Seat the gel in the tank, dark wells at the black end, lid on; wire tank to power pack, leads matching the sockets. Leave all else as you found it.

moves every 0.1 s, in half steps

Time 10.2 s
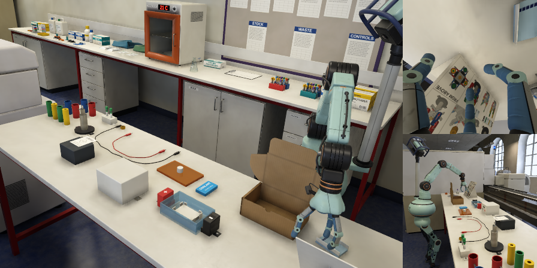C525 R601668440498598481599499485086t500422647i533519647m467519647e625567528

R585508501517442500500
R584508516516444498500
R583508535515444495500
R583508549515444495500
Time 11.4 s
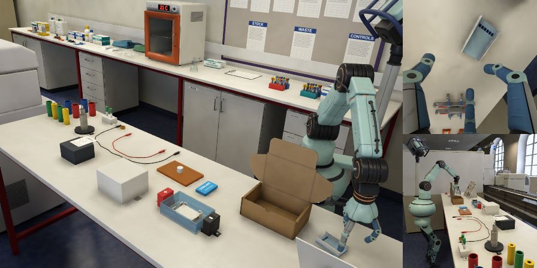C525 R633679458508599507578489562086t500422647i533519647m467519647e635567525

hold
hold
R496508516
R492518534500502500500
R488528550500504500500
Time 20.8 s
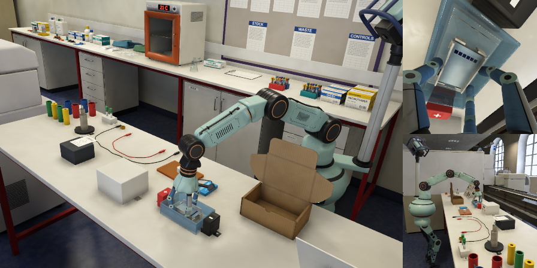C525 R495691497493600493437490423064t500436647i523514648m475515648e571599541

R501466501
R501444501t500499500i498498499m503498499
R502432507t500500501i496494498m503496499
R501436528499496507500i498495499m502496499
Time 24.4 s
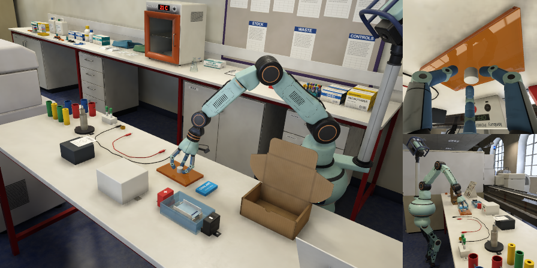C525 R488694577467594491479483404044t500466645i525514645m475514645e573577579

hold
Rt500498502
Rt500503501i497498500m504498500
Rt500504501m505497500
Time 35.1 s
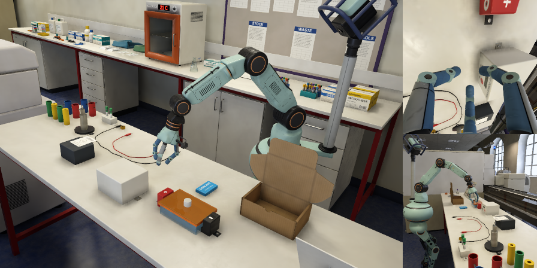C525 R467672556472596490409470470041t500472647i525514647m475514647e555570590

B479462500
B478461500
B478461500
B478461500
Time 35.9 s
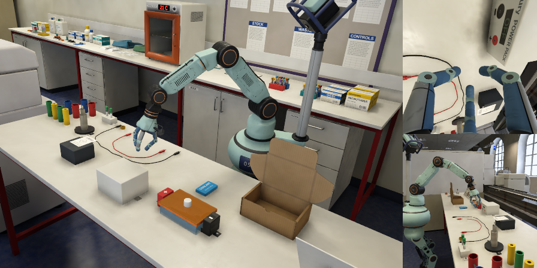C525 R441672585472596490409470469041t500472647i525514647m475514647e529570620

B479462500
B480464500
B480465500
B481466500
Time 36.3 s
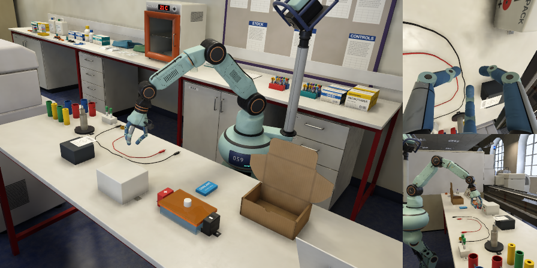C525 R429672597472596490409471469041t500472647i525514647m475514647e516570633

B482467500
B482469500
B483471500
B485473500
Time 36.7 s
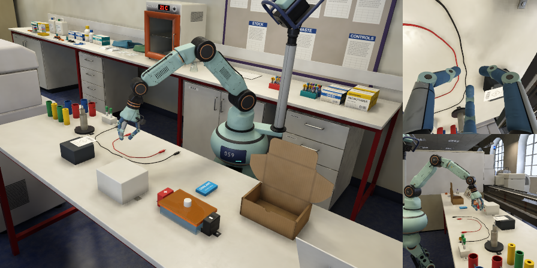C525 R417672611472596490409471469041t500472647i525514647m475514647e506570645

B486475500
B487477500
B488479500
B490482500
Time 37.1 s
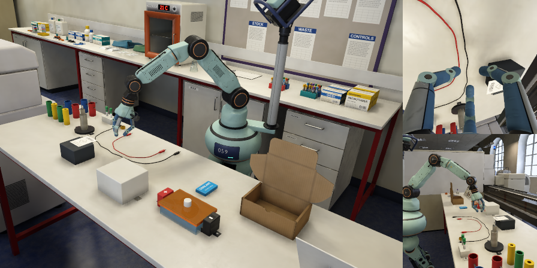C525 R409672620472596490409471469041t500472647i525514647m475514647e497570654

B491484500
B492487500
B494490500
R503500500 B496492500
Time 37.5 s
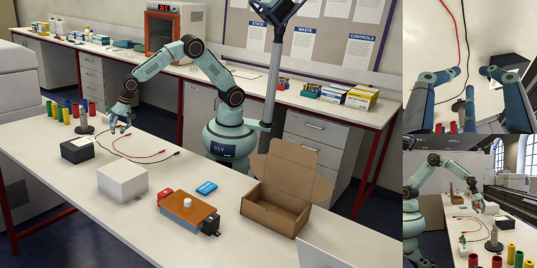C525 R405672625472596490409471469041t500472647i525514647m475514647e493570659

B497494500
hold
hold
hold
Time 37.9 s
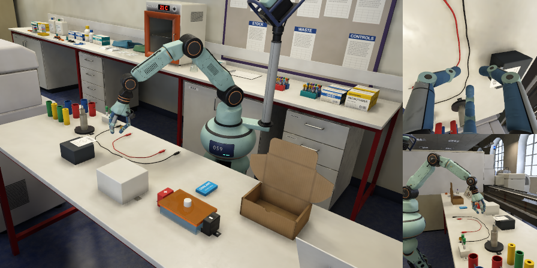C525 R404672626472596490409471469041t500472647i525514647m475514647e492570661

hold
hold
R499504510500506497500t500503500i498499500m502499500
R499506518500514494500t500512500i489494500m510494500
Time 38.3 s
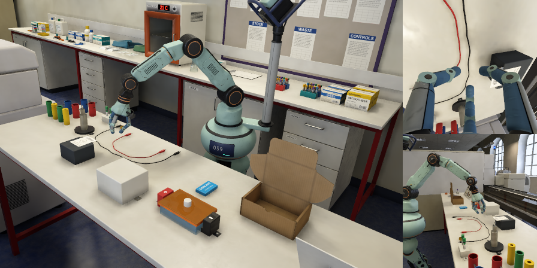C525 R404673627473596491409471471040t500472647i525514647m476514647e492570661

R498508528501520493500t500512500m511494500
R497510535503526491500t500503499i496498499m504497499
R498514540503530489500t500510496i487493494m513492494
R497514541501530487500t500505499i494497498m505497498
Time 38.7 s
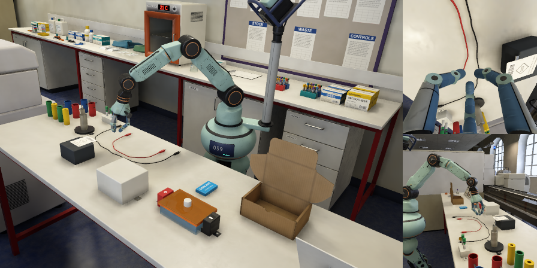C525 R404675635478598497403478489017t500483646i514508645m486508645e489572662

R495514543501532487500t500512495i486492493m513492493
R497514544503532489500t500515492i482490488m518490488
R497514544504532490500t500495503i506503504m495503504
R497514544504532490500i508505505m493505505
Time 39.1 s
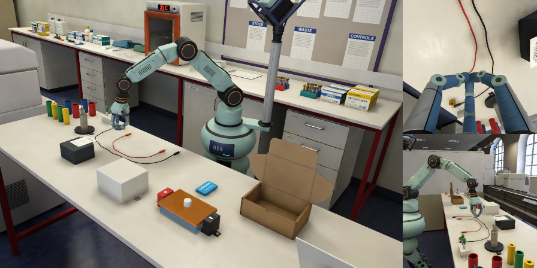C525 R403678644487599503402486513000t500491643i506503642m493503642e485575664

R498514542504532490500
R497514544505532491500
R497514544505532491500
R498516542505532491500
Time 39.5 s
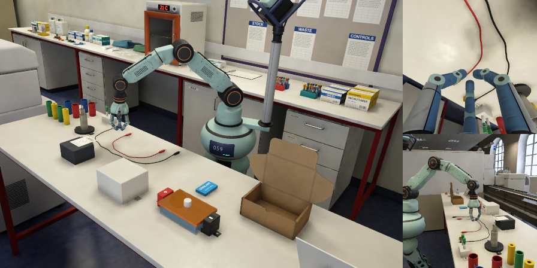C525 R403681654495600508407492536014t500485647i513508646m487507646e481578667

R495514543507532493500
R497514544508532491500
R497514544508532491500
R498518542507530493500
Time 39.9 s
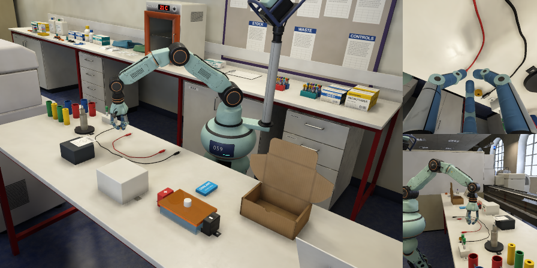C525 R402684664504599514418495558015t500484647i513508646m487508646e476583670

R502524535506522494500
R506532528504514496500
R509534520503508497500
R507532513
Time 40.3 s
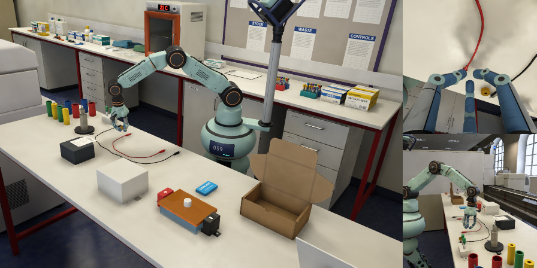C525 R403691671510598516426496567015t500484647i513508646m487508646e473587672

R503518506
hold
hold
Rt500491499i494497500m506497500
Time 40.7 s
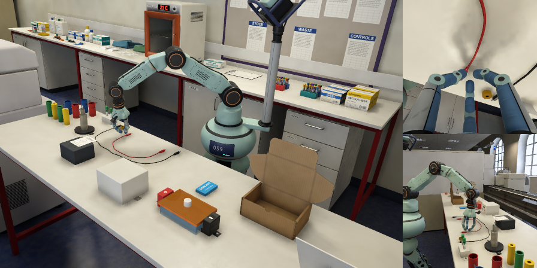C525 R404693671510598516426496567015t500484647i513508646m487508646e472587672

Rt500492498
Rt500491499i494497500m505497500
Rt500488501i497498500
Rt500490501
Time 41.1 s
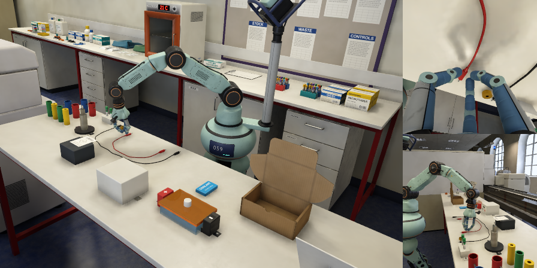C525 R404693671510598516426496567014t500473646i508505647m492505647e472587672

hold
hold
hold
hold
R506508511
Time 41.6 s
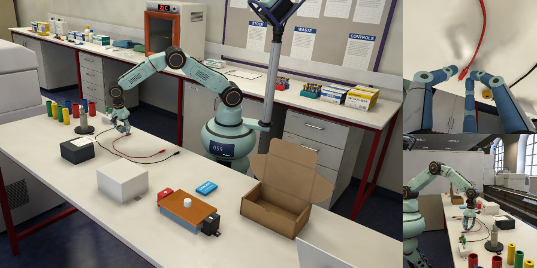C525 R404693672510598516426496567018t500466647i507504647m492504647e472587672

R510516521500500503500
R508518518
R504520510500498500500
R502522504
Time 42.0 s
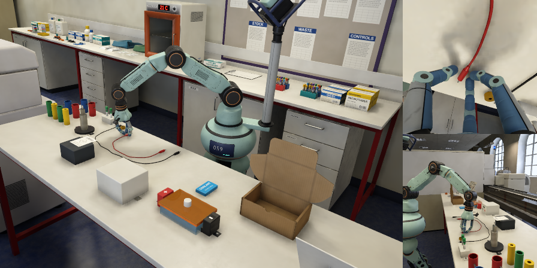C525 R406698675509598516426495567018t500466647i507504647m492504647e472587673

R500520500500500500500
R500512500
hold
hold
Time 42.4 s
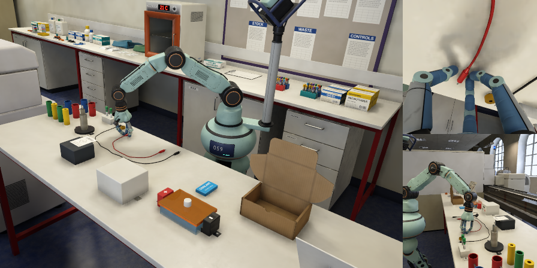C525 R406698675509598516426496567017t500467646i507504647m492504647e471588673

Rt500504501i497498500m504498500
hold
hold
Rt500505500
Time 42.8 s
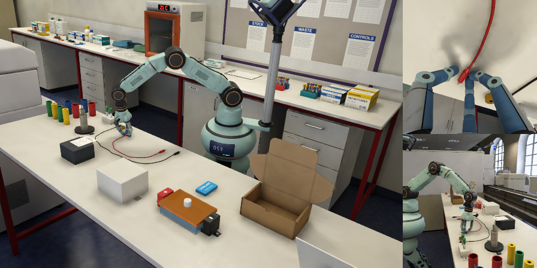C525 R406698675509598516426496567015t500468647i506503647m493503648e471588673

Rt500506499
hold
Rt500505500
Rt500504501
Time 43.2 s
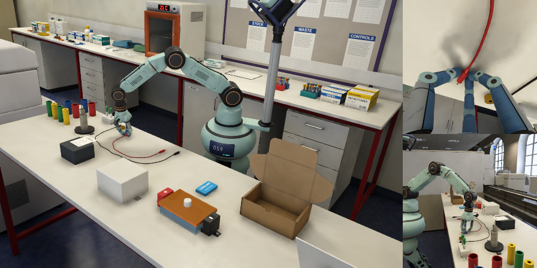C525 R406698675509598516426496567010t500474646i505502647m493503648e471588673

Rt500504501
Rt500505500
Rt500505500
Rt500507497i490495494m512494493
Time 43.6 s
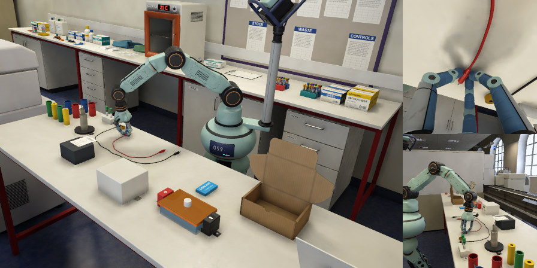C525 R406698675509598516426496567008t500477647i505503647m493503648e472588673

Rt500513494i482490487m521489486
Rt500518491i475486480m527486479
hold
hold
R501504501
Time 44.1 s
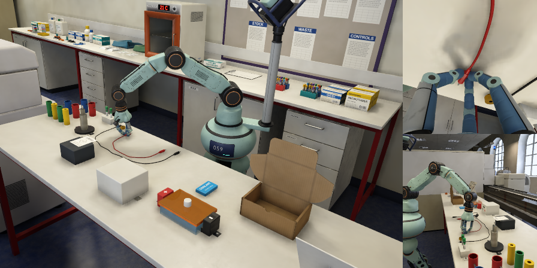C525 R406699675509598516426496567005t500479645i504501646m494501647e471588673

R501494501
R500480500
R500466500t500514494i479489485m523488483
R500462500t500511495i483491488m520491486
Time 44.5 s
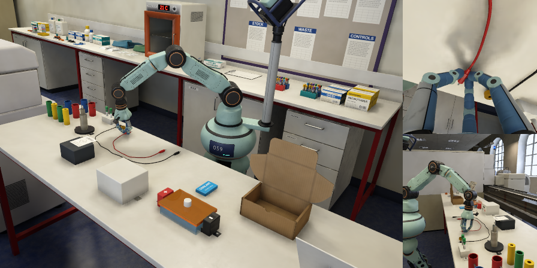C525 R406694675508598516426495567005t500479645i504501646m494501647e473586674

R500468500
R500478500i482491488
hold
hold
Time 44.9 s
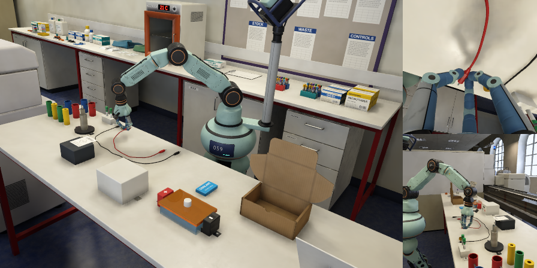C525 R406689675508598516426495567005t500479645i505502646m494502647e475583674

hold
hold
R505490486497488503500
R512480470494474506500
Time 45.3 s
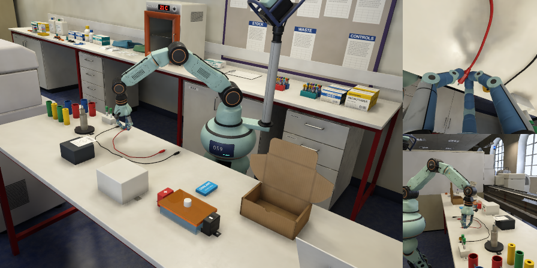C525 R406688673506599515422495562005t500479645i505502646m494502647e476582673

R520468456492460506500
R526462444489450509500
R527458437489444512500t500512495i481490487m521490486
R530458434489440512500t500514494i479489484m523488483
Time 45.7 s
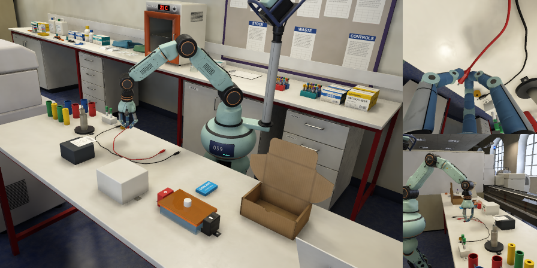C525 R412680660494600508404492528005t500479645i505502646m494502647e486572670

R531462433489438512500t500516493i477488482m525487481
R530468434492440512500t500517492i476487481m526487480
R528476433495440514500
R529484431496442518500
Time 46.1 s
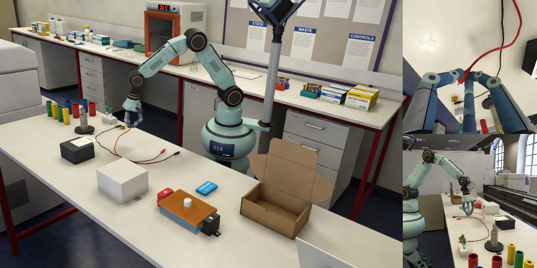C525 R418674645483598497403482483005t500479645i504501646m494501647e497564668

R529490431498442520500
R529494431500440520500t500515493i478489483m524488482
R529498431500440520500t500517492i476487481m526487480
R531500430500440517500t500514494i479489485m523489483
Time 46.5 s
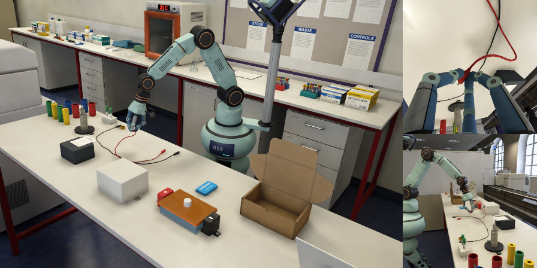C525 R424672629472595486424469442005t500479645i504501646m494501647e505559665

R529500429503438511500t500511495i483491488m520491486
R528500427506438508500
R529500426507436507500
R531500424509434503500
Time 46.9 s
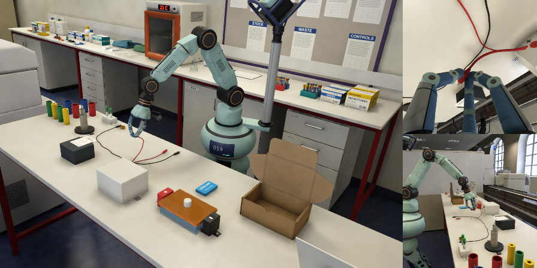C525 R431672613475594478462469413005t500479645i504501646m494501647e507560661

R531504424508434500500
R529510423507434501500
R528518424506434503500
R528526427504434501500
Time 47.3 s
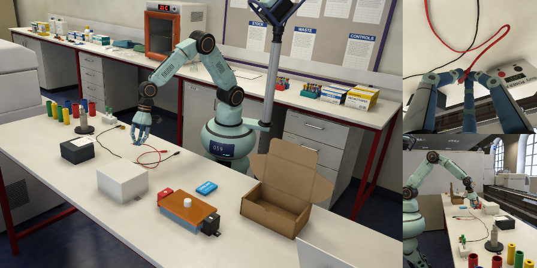C525 R438675596487595473510475404005t500479645i504501646m494501647e505564654

R528534427501434501500
R529542426497434503500
R528546427496434504500t500513494i480490485m522489484
R527546429496436504500t500515493i478488483m524488482
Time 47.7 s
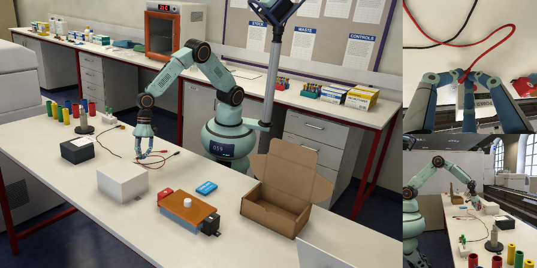C525 R445685580500595469556475421005t500479645i504501646m494501647e500573645

R515540437497448503500t500517492i476487481m526487480
R503532448497464500500
R489522459497482500500t500514494i479489485m523489483
R482514472499494501500t500511495i483491488m520491486
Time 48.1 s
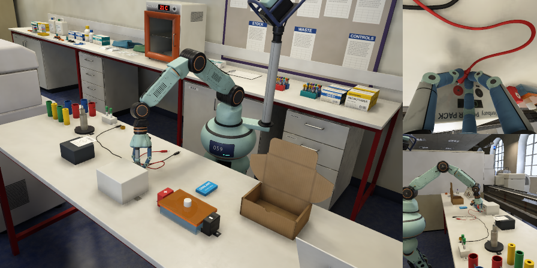C525 R445691569506595469572474436005t500479646i504501646m494501647e495583637

R488506486
hold
hold
hold
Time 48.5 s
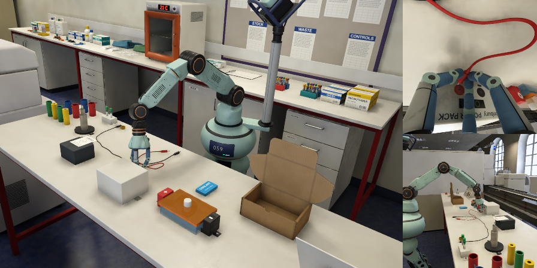C525 R444692568506595469573474436005t500479646i504501646m494501647e494585636

R503496497497498503500
R506492494493494504500
R504492493494494503500
R500498492497496503500
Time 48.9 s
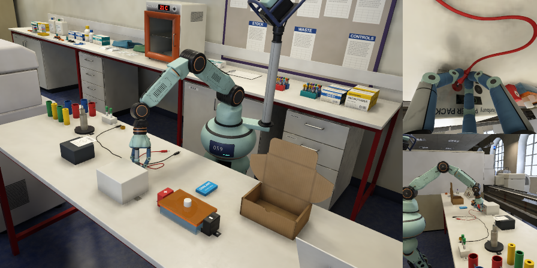C525 R444690566505594466575474440005t500479646i504501646m494501647e495584637

R494500489
R493500490500500500500
hold
hold
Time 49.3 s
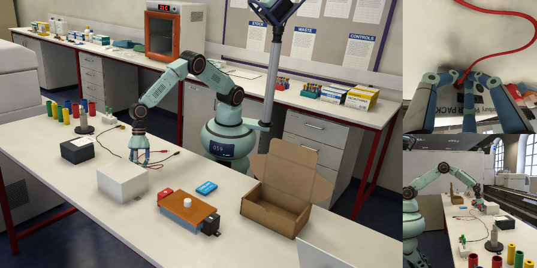C525 R443690565505594466576474440005t500479646i504501646m494501647e495585636

hold
Rt500518492i476487481m527487479
R499500499t500520490i473486478m529486476
R498500496i473486477m529485476
R497500494
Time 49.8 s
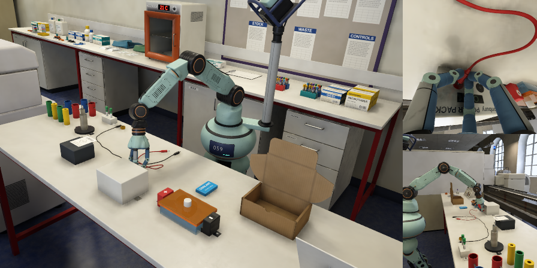C525 R443690564505594466576474440004t500480645i504501646m494501647e495585636

R494500494
R493500493t500521489i472485475m531485473
Rt500524487i469483471m534483469
Rt500526485i466481467m536481465
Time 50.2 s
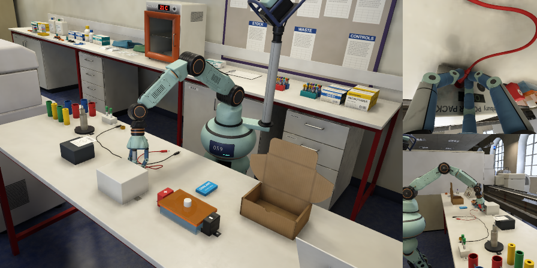C525 R442690563505594466576474440004t500480645i504501646m495501647e494586635

Rt500527484i465481464m537481462
hold
Rt500510494i479489483m523489481
Rt500484500i503503501m498503500
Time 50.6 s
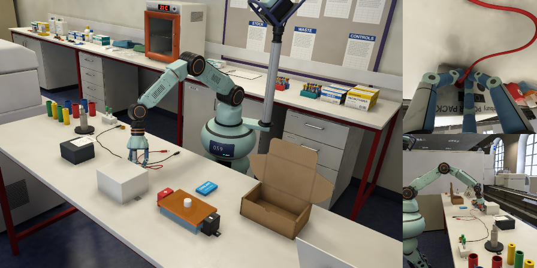C525 R442690563505594466576474440005t500478645i505501646m495501647e494586635

Rt500485499m498504500
Rt500485498m497507499
Rt500495500m496508499
Rt500504501m494507499
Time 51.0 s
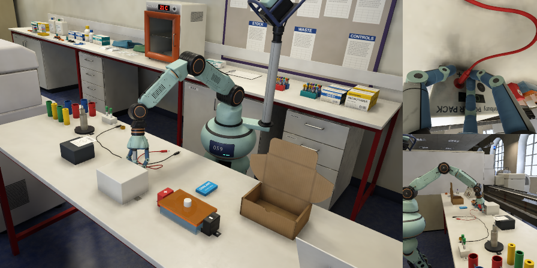C525 R442690564505594465576474440020t500463644i509504648m495506645e494586635

Rt500507502m492505502
Rt500506501m490502504
Rm490497505
Rm492491503
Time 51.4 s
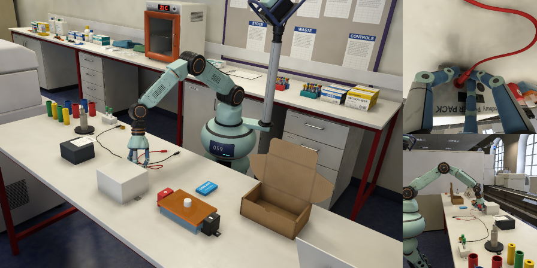C525 R443690564505593465576474440017t500470645i508504647m492507647e494586636

Rm494487502
Rm495486500
Rm498489499
Rm500496498
